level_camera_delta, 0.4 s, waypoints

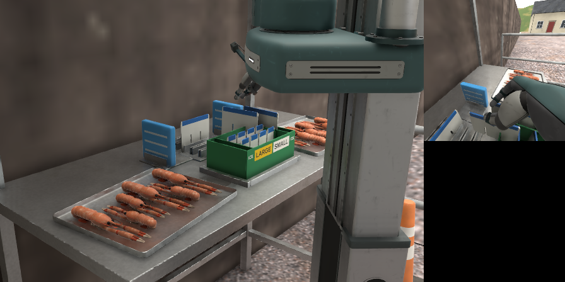R 93 325 1423, -54 76 36, 64 9 76, 7, tips 15 31 124, 16 63 125, 6 44 74. Base. Camera 522, 0 32 95, 100 0 0

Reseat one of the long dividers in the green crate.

R500500500500500500501t500500501i500501500m500500500 B488500535
